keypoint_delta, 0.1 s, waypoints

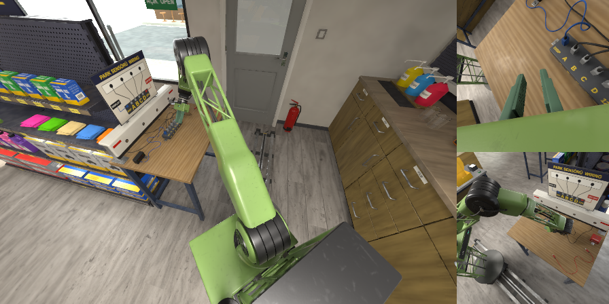R -355 681 861, -27 75 -61, -77 22 60, 27. Base. Camera 1652, 0 76 65, 100 0 0

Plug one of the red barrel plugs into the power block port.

R500500500501500500501500500 B508492501
